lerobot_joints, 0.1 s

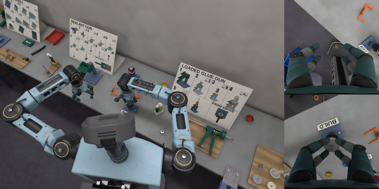R joints 84 0 -93 72 85 -85 23, 462 75 105, 0 0 -100, 64 77 0, 12, tips 21 -12 129, 19 16 130, -19 16 130, -19 -15 130. L joints 124 74 -122 114 -81 86 -32, 421 329 191, 0 0 -100, 34 -94 0, 59, tips 19 37 131, 19 -38 131, -19 -37 131, -19 37 131. Torso joints 656. Base. Camera -108 -141 1180, 50 11 -86, 14 -99 -5
{"right_j1.pos": 83.9, "right_j2.pos": -0.2, "right_j3.pos": -93.0, "right_j4.pos": 72.1, "right_j5.pos": 85.0, "right_j6.pos": -85.2, "right_j7.pos": 22.7, "right_grip.pos": 11, "right_thumb_x.pos": 21.3, "right_thumb_y.pos": -11.9, "right_thumb_z.pos": 128.6, "right_index_x.pos": 18.6, "right_index_y.pos": 16.5, "right_index_z.pos": 129.7, "right_middle_x.pos": -18.6, "right_middle_y.pos": 15.8, "right_middle_z.pos": 129.8, "right_ring_x.pos": -18.6, "right_ring_y.pos": -14.8, "right_ring_z.pos": 129.9, "left_j1.pos": 123.7, "left_j2.pos": 73.5, "left_j3.pos": -122.3, "left_j4.pos": 114.3, "left_j5.pos": -81.5, "left_j6.pos": 86.5, "left_j7.pos": -32.1, "left_grip.pos": 52, "left_thumb_x.pos": 18.5, "left_thumb_y.pos": 37.2, "left_thumb_z.pos": 130.8, "left_index_x.pos": 18.6, "left_index_y.pos": -37.6, "left_index_z.pos": 130.9, "left_middle_x.pos": -18.6, "left_middle_y.pos": -36.9, "left_middle_z.pos": 130.8, "left_ring_x.pos": -18.6, "left_ring_y.pos": 37.0, "left_ring_z.pos": 130.8, "t1.pos": 656.0, "forward.pos": 0.0, "left.pos": 0.0, "turn_left.pos": 0.0}

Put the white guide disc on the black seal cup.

{"right_j1.pos": 83.3, "right_j2.pos": -0.2, "right_j3.pos": -93.4, "right_j4.pos": 71.8, "right_j5.pos": 84.5, "right_j6.pos": -84.5, "right_j7.pos": 22.6, "right_grip.pos": 0, "right_thumb_x.pos": 18.9, "right_thumb_y.pos": 8.9, "right_thumb_z.pos": 117.7, "right_index_x.pos": 18.6, "right_index_y.pos": -17.4, "right_index_z.pos": 108.6, "right_middle_x.pos": -18.6, "right_middle_y.pos": -18.9, "right_middle_z.pos": 108.4, "right_ring_x.pos": -18.6, "right_ring_y.pos": 19.0, "right_ring_z.pos": 108.2, "left_j1.pos": 123.7, "left_j2.pos": 73.5, "left_j3.pos": -122.3, "left_j4.pos": 114.3, "left_j5.pos": -81.4, "left_j6.pos": 86.5, "left_j7.pos": -32.1, "left_grip.pos": 52, "left_thumb_x.pos": 18.5, "left_thumb_y.pos": 37.0, "left_thumb_z.pos": 130.8, "left_index_x.pos": 18.6, "left_index_y.pos": -37.5, "left_index_z.pos": 130.9, "left_middle_x.pos": -18.6, "left_middle_y.pos": -37.1, "left_middle_z.pos": 130.8, "left_ring_x.pos": -18.6, "left_ring_y.pos": 37.2, "left_ring_z.pos": 130.8, "t1.pos": 656.0, "forward.pos": 0.0, "left.pos": 0.0, "turn_left.pos": 0.0}
